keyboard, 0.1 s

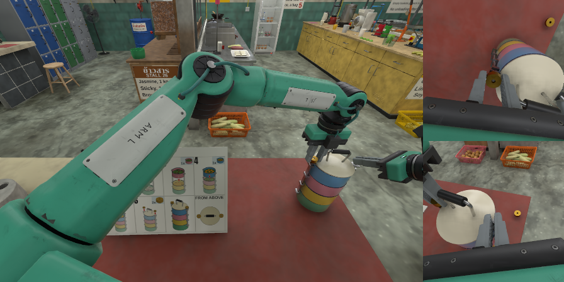R 469 414 408, -36 57 74, 90 1 43, 5. L 334 419 426, -1 100 0, 100 1 4, 24. Base. Camera 643, 0 63 78, 100 0 0

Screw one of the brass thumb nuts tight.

R> x5 L> e12 x24
